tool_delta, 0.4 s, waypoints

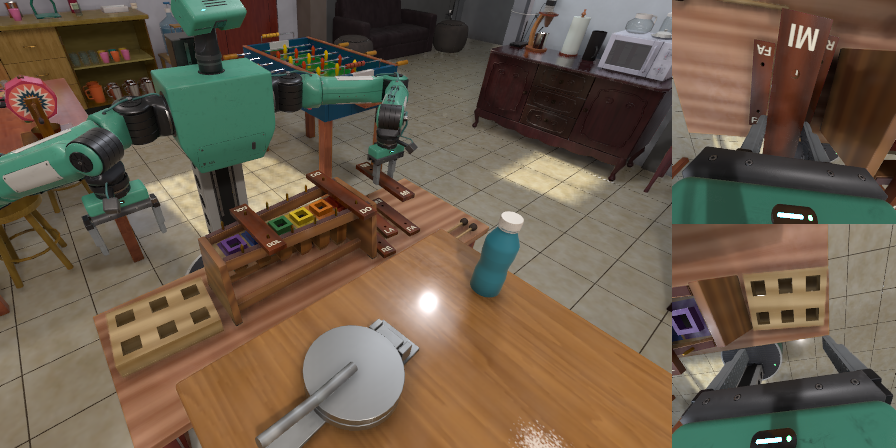R -435 525 607, 1 100 1, -78 1 -62, 110. L 167 615 1027, 0 100 0, -84 0 -55, 48. Base. Camera 800, 1 62 79, 100 -2 0

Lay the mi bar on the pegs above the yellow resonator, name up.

R486566495499500501501 L512591460500500507491 B500500500
